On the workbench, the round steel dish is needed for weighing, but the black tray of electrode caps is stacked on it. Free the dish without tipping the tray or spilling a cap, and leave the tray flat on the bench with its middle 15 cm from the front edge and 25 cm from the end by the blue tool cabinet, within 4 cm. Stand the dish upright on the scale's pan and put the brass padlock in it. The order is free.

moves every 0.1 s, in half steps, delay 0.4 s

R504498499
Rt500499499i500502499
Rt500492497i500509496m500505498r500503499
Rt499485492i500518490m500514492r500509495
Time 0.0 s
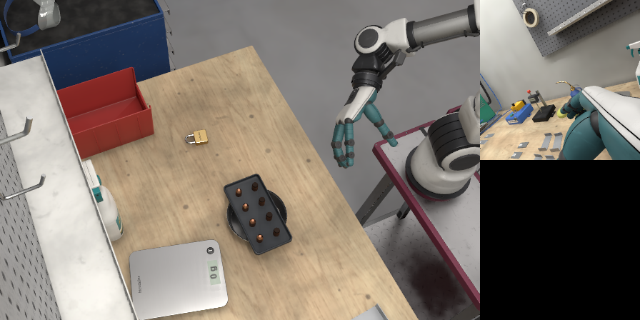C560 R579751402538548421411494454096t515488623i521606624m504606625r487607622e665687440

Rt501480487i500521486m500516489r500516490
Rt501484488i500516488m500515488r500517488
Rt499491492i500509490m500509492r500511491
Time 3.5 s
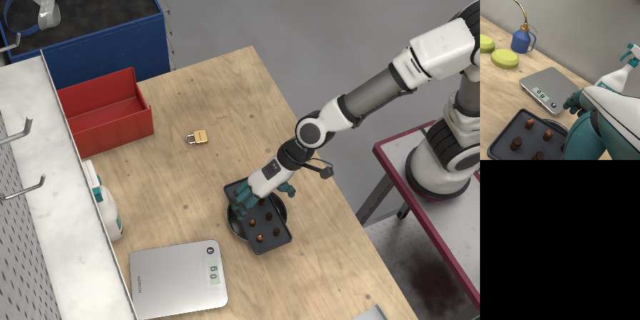C560 R526798393501600491409497459096t515479618i521615619m504615620r487616616e623688428

R496512501t500504503i500494503m500496503r500495503
R489528505
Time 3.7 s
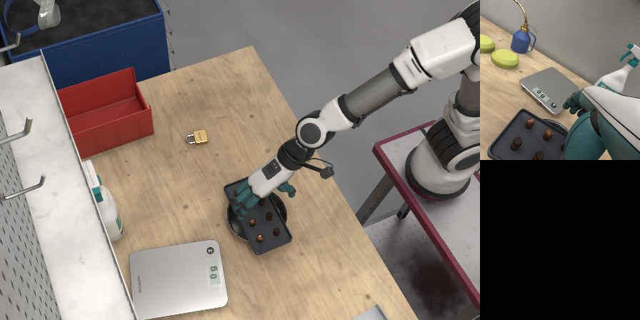C560 R526797393501600491409497459096t515479618i521615619m504615620r487616616e623688428

R485540506m500495503
R487544505t500505501i500498501m500499500
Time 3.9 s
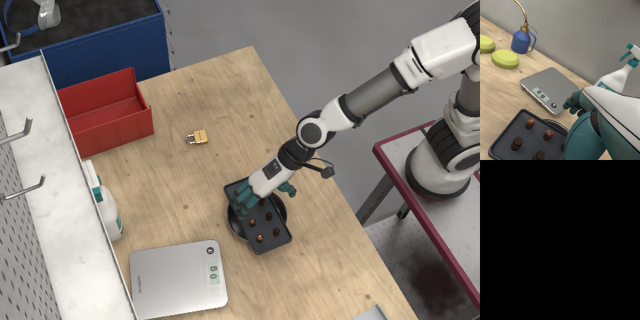C560 R527797393501600491409497459096t515479618i521615619m504615620r487616616e623688428

R491544504t500509502i500496501m500498500
R497540503502500500500t500503501i500499500m500499500
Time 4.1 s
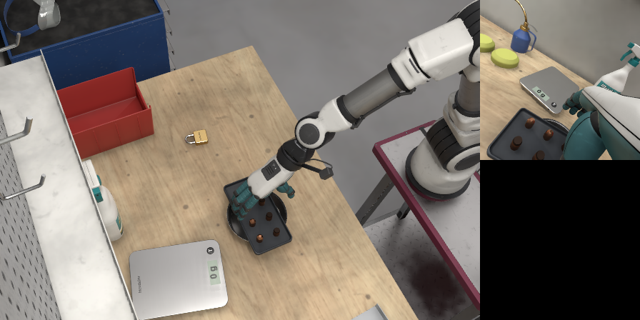C560 R526799393501600491409497459096t515480619i521612621m504613621r487613618e622688428

R500528500t500504502i500498501m500498501
R501518498t500507502i500497501m500497501
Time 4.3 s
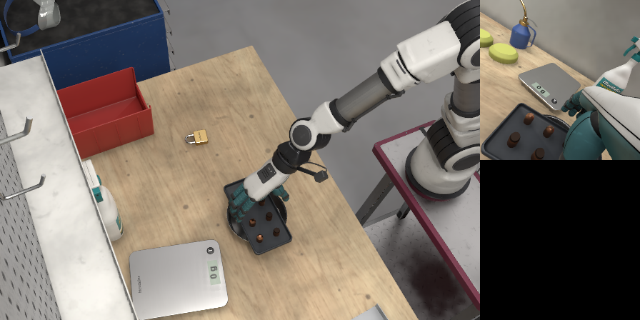C560 R524804394501600491409497459096t515483621i521609622m504611623r487611619e617689428

R502510500i500497501
Rt500494498i500503499m500501500
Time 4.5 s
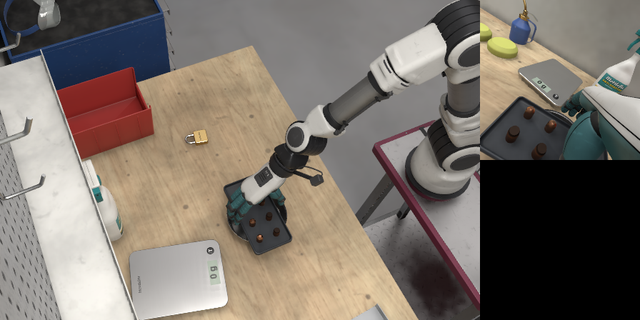C560 R523810394502600491409498459096t515488622i521607623m504610623r487611619e612691429

Rt500491497i500505499
Rt500491497
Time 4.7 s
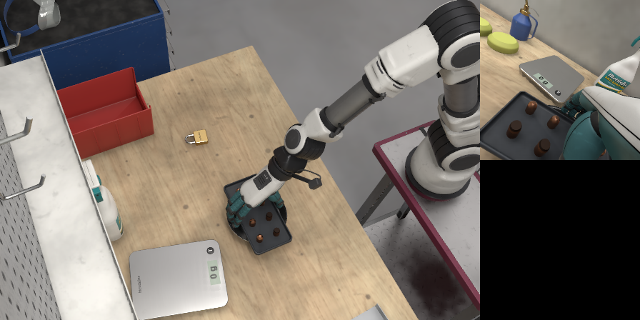C560 R522813394502600492409498459096t515489623i521607623m504609623r487611619e609692429

Rt500497499i500501500m500501500
Ri500499500
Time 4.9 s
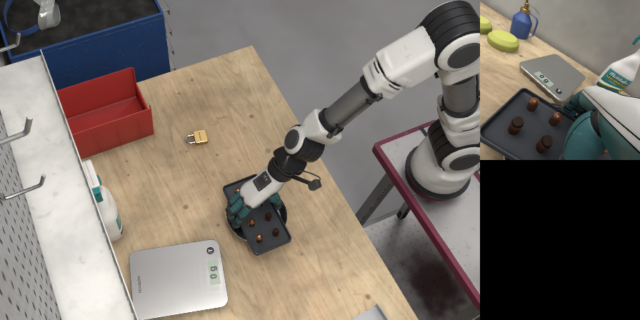C560 R522814394502600492409498459096t515492623i521606623m504607624r487611619e608692429

Rt501501500
R501496498
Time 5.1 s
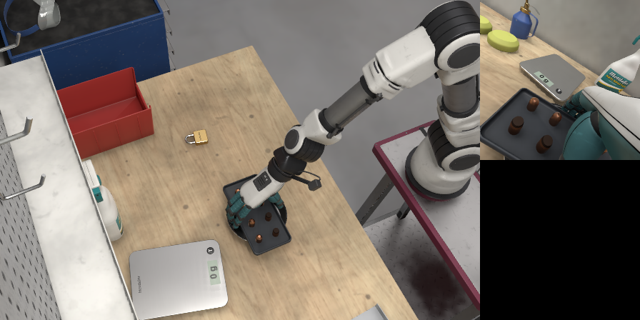C560 R522814394502600492409498459096t515485621i521610622m504609624r487611619e608692429

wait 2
Rt500499500
hold
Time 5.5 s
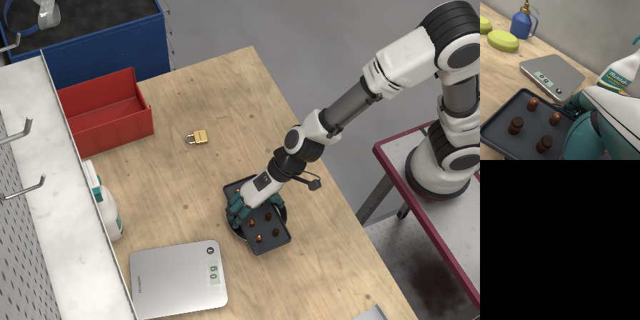C560 R522814394502600492409498459096t515484621i521609622m504610624r487611619e608692429

Rt499509503i500489503m500488501r500489502
Rt500511503
